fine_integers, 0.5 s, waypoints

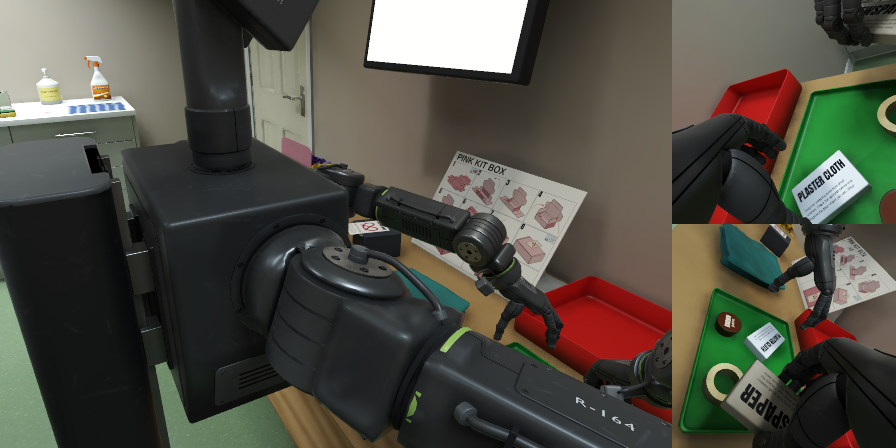R 485 -231 877, 3 4 -100, 51 86 5, 45, tips 13 9 105, 18 67 106, 3 67 105, -11 67 102, -23 63 92. L 542 -51 867, -1 0 -100, -76 66 1, 75, tips 13 5 104, 18 -83 105, 4 -83 105, -11 -84 103, -24 -83 88. Base. Camera -80 -482 1379, 45 80 -40, 87 -49 0
48511,-23078,87653,8316,30080,767,4510,1269,910,10458,1791,6681,10556,333,6680,10528,-1079,6676,10224,-2295,6331,9197,54155,-5118,86685,13021,-28527,-102,7525,1267,489,10440,1793,-8300,10519,365,-8292,10519,-1061,-8352,10252,-2362,-8298,8827,0,0,0

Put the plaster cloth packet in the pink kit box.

45214,-25676,88639,8201,30159,1086,3041,1232,2215,10350,1785,6051,10506,355,6241,10499,-1057,6474,10162,-2285,6388,9199,54914,-6971,82274,13148,-28532,7,7518,1273,480,10443,1788,-8295,10521,369,-8309,10519,-1053,-8295,10245,-2354,-8304,8824,1,11,0
